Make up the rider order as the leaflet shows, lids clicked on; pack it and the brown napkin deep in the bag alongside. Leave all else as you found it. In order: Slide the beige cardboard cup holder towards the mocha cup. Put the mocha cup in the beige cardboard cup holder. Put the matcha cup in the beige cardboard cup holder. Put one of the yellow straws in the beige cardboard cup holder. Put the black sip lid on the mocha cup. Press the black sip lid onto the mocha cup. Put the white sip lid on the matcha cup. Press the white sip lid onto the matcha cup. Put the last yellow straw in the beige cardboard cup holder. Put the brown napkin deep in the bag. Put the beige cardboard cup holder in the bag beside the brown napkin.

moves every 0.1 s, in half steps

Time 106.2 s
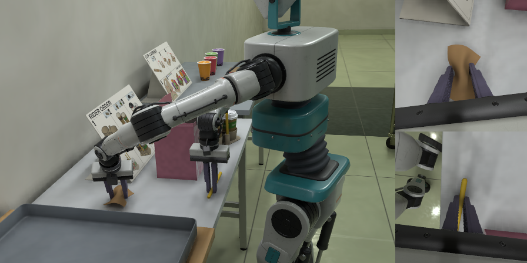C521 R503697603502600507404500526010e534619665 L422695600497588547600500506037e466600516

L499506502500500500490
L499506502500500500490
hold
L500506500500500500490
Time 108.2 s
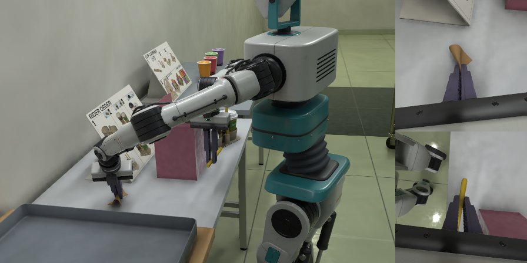C521 R504666605499600497404500528010e533609675 L422695600497588547600500506003e465600516

R513390546477504506500e532480583
R517400559468506508500e555488602
R519408567463506509500e579500613
R519418577456508512500
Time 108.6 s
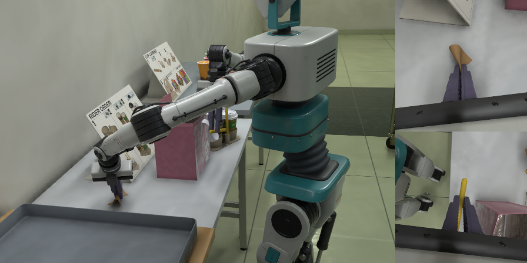C521 R508644619490596473406499533010e544606696 L422695600497588547600500506003e465600516

R519430584451510516500
R518440593448514518500
R516446596444516521500
R514454600443518525500
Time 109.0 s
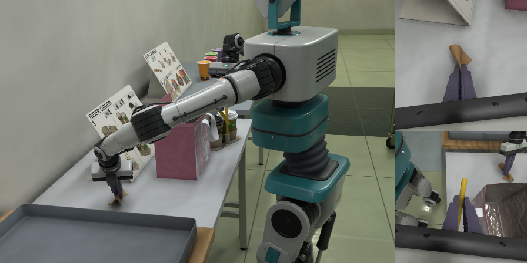C521 R513631639471575440410500543010e581613717 L422695600497588547600500506003e465600516

R513460606445522526500
R508466610449524527500
R503472609453526529500
R498478610460530529500e626458479
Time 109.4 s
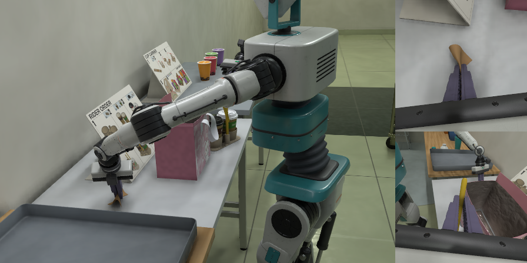C521 R515623661446541426419500559010e622611717 L422695600497588547600500506003e465600516

R495482614465532528500e595460478
R494488623471536526500e570482474
R492492633475538524500
R492498640480540520500
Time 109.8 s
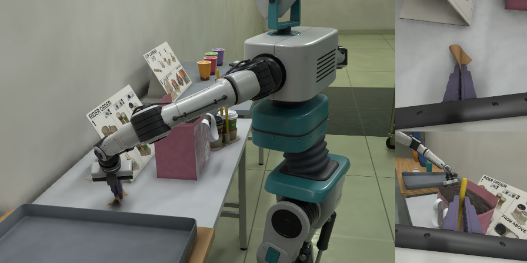C521 R515620688423514438437500578010e638607712 L422695600497588547600500506003e465600516

R495506644486540517500
R499514638493536510500
R503518628499530502500
R506520604499522497500
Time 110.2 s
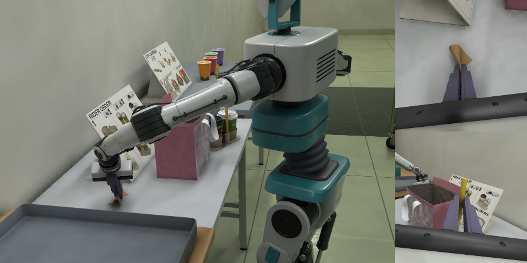C521 R515622717409506458458499591010e641613707 L422695600497588547600500506003e465600516

R509516575499514497500
R506512542
R501506517
hold
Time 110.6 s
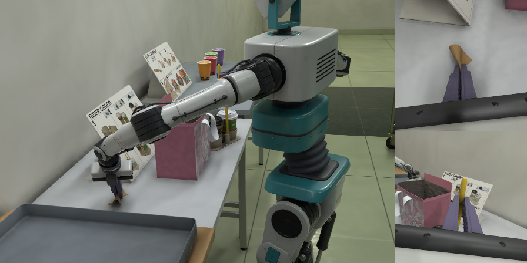C521 R517624724408507462461500592010e640613707 L422695600497588547600500506003e465600516

R497502501500502500500
hold
hold
R489506495
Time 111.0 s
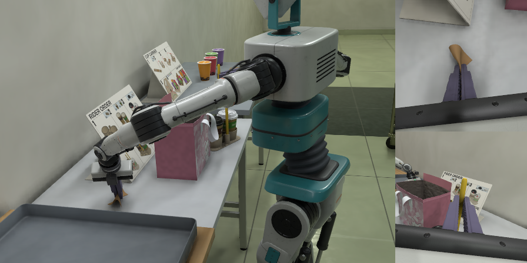C521 R516624724408507462462500593010e640614707 L422695600497588547600500506003e465600516

R472514489
R465530487
R469548489
R481564492
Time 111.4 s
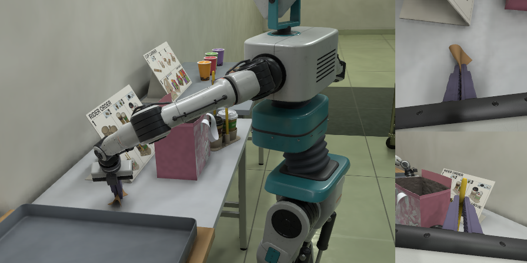C521 R510632722408507462462500592010e636619707 L422695600497588547600500506003e465600516

R492572497
R498566499
R499552502
R500540500
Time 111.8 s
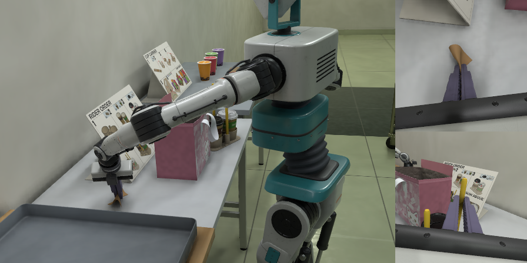C521 R510645722408507462462500593010e632626704 L422695600497588547600500506003e465600516

R499532502
R497532501
R498532499
R500538500e491510496
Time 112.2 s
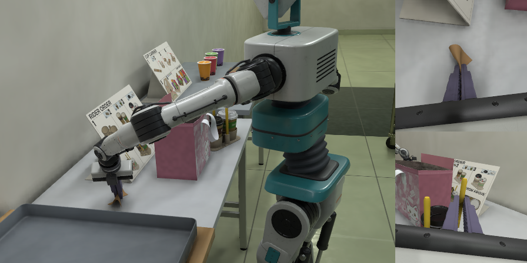C521 R510651722408507462462500593010e630630702 L422695600497588547600500506003e465600516

R499542502
R497540501
R498532499
R500522500
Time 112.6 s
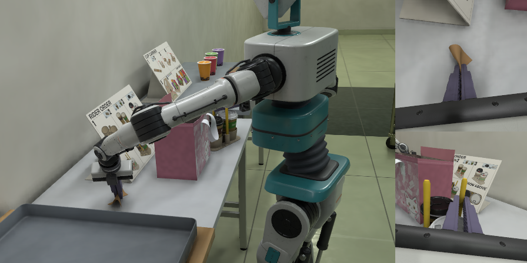C521 R510660722408507462462500593010e627633701 L422695600497588547600500506003e465600516

hold
hold
hold
hold
R497500501500500500525 L500484500
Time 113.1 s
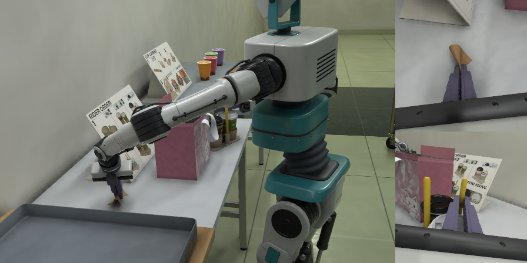C521 R510660722408507462462500593010e627633701 L422695599497588547600500506003e465600516

L500462500
R500500500 L502444501500502500500
R504498500 L511438502501506498500
R517486506 L524426499503508499500
